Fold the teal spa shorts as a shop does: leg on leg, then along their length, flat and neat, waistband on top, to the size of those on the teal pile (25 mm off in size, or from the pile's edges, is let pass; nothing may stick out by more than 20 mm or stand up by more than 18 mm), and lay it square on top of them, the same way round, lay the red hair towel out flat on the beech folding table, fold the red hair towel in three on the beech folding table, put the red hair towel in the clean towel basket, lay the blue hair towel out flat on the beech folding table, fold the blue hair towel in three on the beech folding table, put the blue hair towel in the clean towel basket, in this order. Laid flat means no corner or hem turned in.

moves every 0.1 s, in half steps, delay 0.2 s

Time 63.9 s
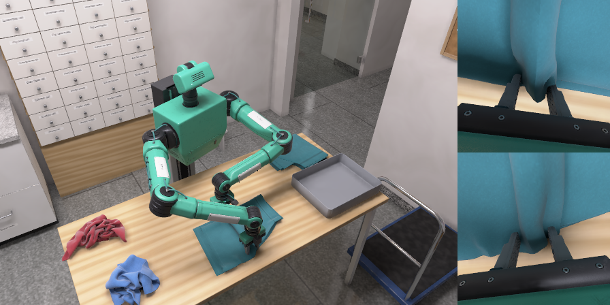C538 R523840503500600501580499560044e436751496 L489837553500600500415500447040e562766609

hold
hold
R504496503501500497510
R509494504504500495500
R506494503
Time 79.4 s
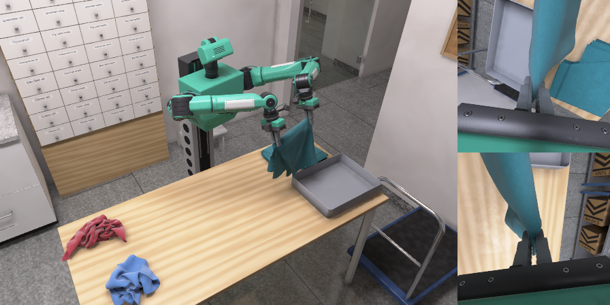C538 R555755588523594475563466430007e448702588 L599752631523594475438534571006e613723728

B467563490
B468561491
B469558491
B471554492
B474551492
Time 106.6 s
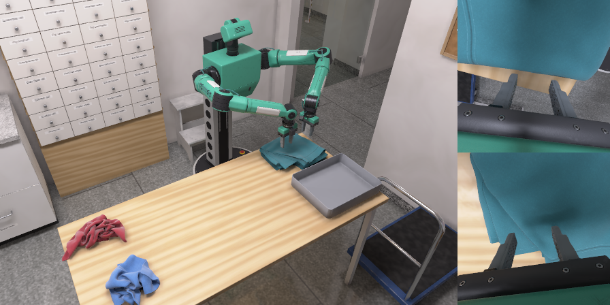C538 R577816668500600499578500562055e488735657 L614818699500600500438500579050e642734783

hold
hold
hold
hold
R487500509 L500502500
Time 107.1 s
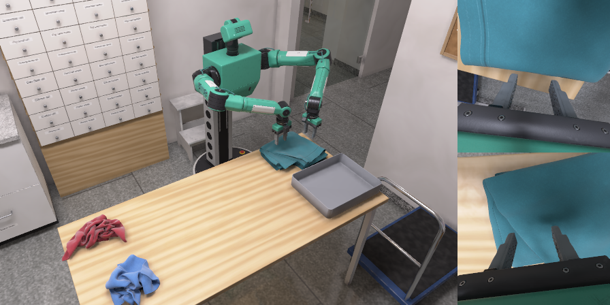C538 R571816673500600499578500562055e483734656 L617818695500600500438500579050e641735781

R474502519e487496498 L503508496
R461504525e480492497 L502514495
R455508531 L502518495
R456514533 L502520495
R457518530 L503522496
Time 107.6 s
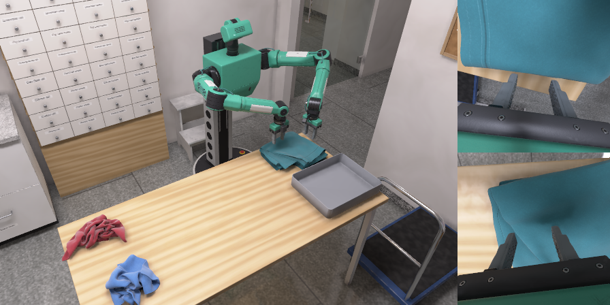C538 R566816676500600499578501562055e480733656 L617820695500600500438500579050e641736781

R462524527 L501524497
R468526521 L500524500
R477530517 L500524500
R483532511 L501524502
R487538509 L501522502e496512488
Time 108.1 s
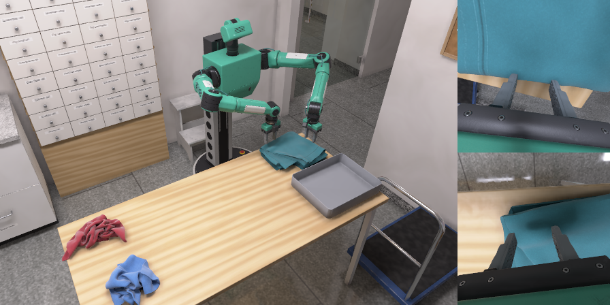C538 R556822684500600499578500562055e474734654 L618826693500600500438500579050e640740779

R489542506 L499520503e496510488
R494536506 L498516501
R497528504 L499514503
R500516500 L499516503
R499512498501502502500
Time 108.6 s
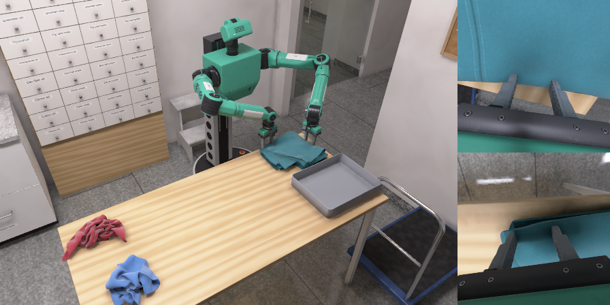C538 R553832686500600499578500562055e475739653 L618831693500600500438500579050e640741777

hold
hold
R499500498499500503500 L499506503502500499490
R500488500 L499496503502500499490
R500476500 L500484500500500500496
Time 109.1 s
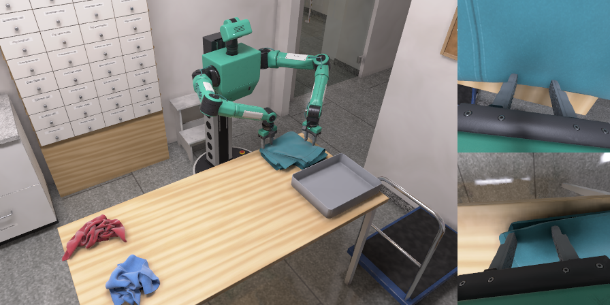C538 R553832686501600500578499562055e475740653 L618831693500600499438501578050e640742777

R502464504e503476505 L500472500500500500500
R507462510 L502464499500500500497
R514470517 L504466495500500500490
R528478526 L514472483
R541484535 L523478472500500500510
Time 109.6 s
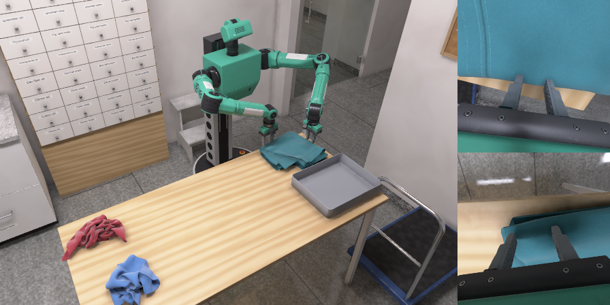C538 R554826686500600500578500562055e475736654 L618827693500600500438500578033e640740778

R549490540 L530484463
R550494543 L531490465
R550498542e561502520 L531498465
R550502542e562502523 L530504463
R549506540 L529512464
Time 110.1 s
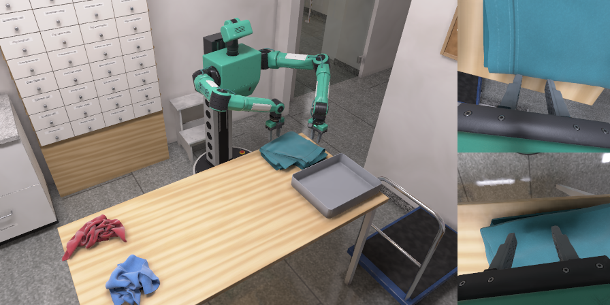C538 R565823695499600500579501562055e487735657 L625822685500600501438500578036e638740774

R546512539 L527516470
R534516529 L517522482
R522522520 L507526492
R510528510 L501530497
R503534505 L500530500e492514489
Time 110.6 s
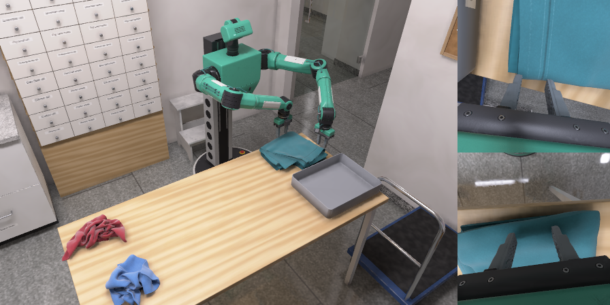C538 R577825705499600500579501562055e502736663 L632826677500600501438499578036e634746767

R498532501 L500528500e492516489
R498528501 L498520501
R498524501 L499518503500500500497
L501518502500500500496
hold
